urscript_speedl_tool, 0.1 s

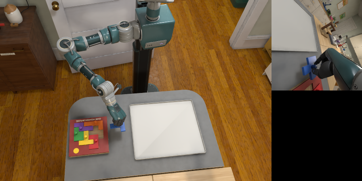R -73 1155 507, -16 94 -31, 80 -6 -60, 4, tips 15 31 125, 16 57 126, 6 43 69, -10 41 61, -21 40 55. Base. Camera 1260, 2 85 53, 100 -3 0

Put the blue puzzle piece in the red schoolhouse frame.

speedl(in_tool([-0.160, -0.161, 0.061, 0.10, 0.02, 0.11]), a=5)
rq_move(255)
set_thumb([0.000, 0.000, 0.000])
set_index([0.000, 0.000, 0.000])
set_middle([0.000, 0.000, 0.000])
set_ring([0.000, 0.000, 0.000])
set_little([0.000, 0.000, 0.000])
set_base([0.000, 0.000, 0.00])
